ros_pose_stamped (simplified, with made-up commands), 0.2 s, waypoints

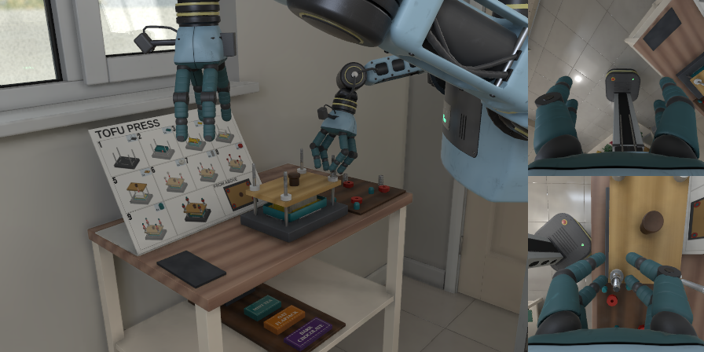R 304 -391 136, 24 31 -92, 79 -61 0, 26, tips 19 -21 131, 19 21 131, -19 21 131, -19 -21 131. L 495 86 347, 0 0 -100, 0 -100 0, 112, tips 19 66 131, 19 -66 131, -19 -66 131, -19 66 131. Base. Camera 335 778 489, 11 -95 -31, -99 -10 -3
right_pose: {position: {x: 0.3043, y: -0.3905, z: 0.1359}, orientation: {x: -0.879, y: -0.433, z: -0.179, w: 0.089}}
right_gripper: {position: 0.0261}
right_thumb: {thumb_x: 0.0187, thumb_y: -0.0213, thumb_z: 0.1314}
right_index: {index_x: 0.0186, index_y: 0.0210, index_z: 0.1314}
right_middle: {middle_x: -0.0186, middle_y: 0.0208, middle_z: 0.1311}
right_ring: {ring_x: -0.0186, ring_y: -0.0208, ring_z: 0.1312}
left_pose: {position: {x: 0.4951, y: 0.0862, z: 0.3468}, orientation: {x: -1.000, y: 0.000, z: 0.001, w: 0.001}}
left_gripper: {position: 0.1117}
left_thumb: {thumb_x: 0.0186, thumb_y: 0.0661, thumb_z: 0.1310}
left_index: {index_x: 0.0186, index_y: -0.0661, index_z: 0.1310}
left_middle: {middle_x: -0.0186, middle_y: -0.0661, middle_z: 0.1310}
left_ring: {ring_x: -0.0186, ring_y: 0.0661, ring_z: 0.1310}
base: {forward: 0.0000, left: 0.0000, turn_left: 0.000}

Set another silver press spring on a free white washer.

right_pose: {position: {x: 0.3046, y: -0.3907, z: 0.1550}, orientation: {x: -0.879, y: -0.433, z: -0.179, w: 0.089}}
right_gripper: {position: 0.0262}
right_thumb: {thumb_x: 0.0187, thumb_y: -0.0216, thumb_z: 0.1316}
right_index: {index_x: 0.0186, index_y: 0.0214, index_z: 0.1316}
right_middle: {middle_x: -0.0186, middle_y: 0.0208, middle_z: 0.1312}
left_pose: {position: {x: 0.4950, y: 0.0863, z: 0.3468}, orientation: {x: -1.000, y: 0.000, z: 0.001, w: 0.001}}
